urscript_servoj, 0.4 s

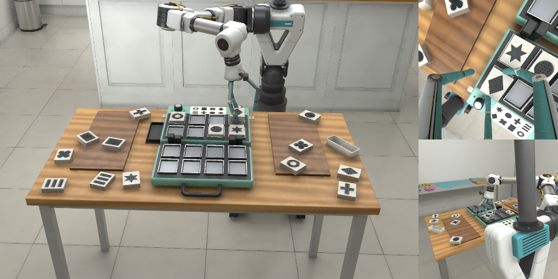R joints 122 50 -101 108 110 -80 146, 617 -174 92, 0 21 -98, 1 -98 -21, 79, tips 0 -45 199, 40 23 199, -40 23 199. Torso joints 199. Base. Camera 2240 -231 976, -85 -4 -53, -5 100 0
servoj([2.1330, 0.8726, -1.7611, 1.8864, 1.9256, -1.4039, 2.5483])
rq_move(140)
set_thumb([0.000, -0.045, 0.199])
set_index([0.040, 0.023, 0.199])
set_middle([-0.040, 0.023, 0.199])
set_torso([0.199])
set_base([0.000, 0.000, 0.0000])

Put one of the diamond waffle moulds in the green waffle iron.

servoj([2.1243, 0.8773, -1.7657, 1.8978, 1.9142, -1.3945, 2.5528])
rq_move(162)
set_index([0.030, 0.021, 0.198])
set_middle([-0.030, 0.021, 0.198])
set_base([0.000, 0.000, 0.0001])
